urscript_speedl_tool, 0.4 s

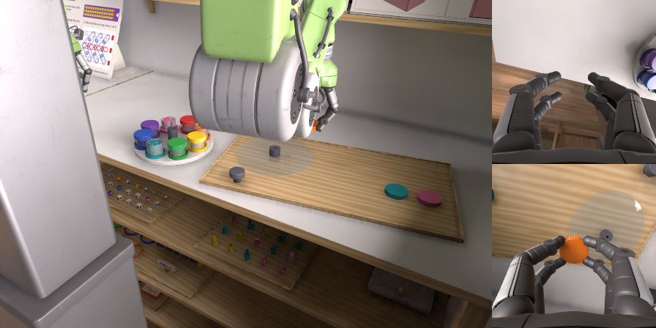R 154 367 799, 1 100 0, -98 1 21, 25, tips 20 -20 145, 18 21 145, -18 21 145, -18 -21 145. L -462 342 950, 0 100 0, 96 0 -29, 40, tips 18 28 147, 18 -28 147, -18 -28 146, -18 28 147. Base. Camera 1277, 0 52 86, 100 -1 0

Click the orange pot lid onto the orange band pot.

speedl(in_tool([-0.042, 0.235, -0.001, 0.00, -0.01, -0.41]), a=5) # right
rq_move(234) # right
set_thumb([0.000, 0.000, 0.000]) # right
set_index([0.000, 0.000, 0.000]) # right
set_middle([0.000, -0.003, 0.000]) # right
set_ring([0.000, 0.002, 0.000]) # right
speedl(in_tool([0.000, -0.001, 0.001, 0.00, 0.00, 0.00]), a=5) # left
rq_move(174) # left
set_thumb([0.000, 0.000, 0.000]) # left
set_index([0.000, 0.000, 0.000]) # left
set_middle([0.000, 0.000, 0.000]) # left
set_ring([0.000, 0.000, 0.000]) # left
set_base([0.000, 0.000, 0.000])
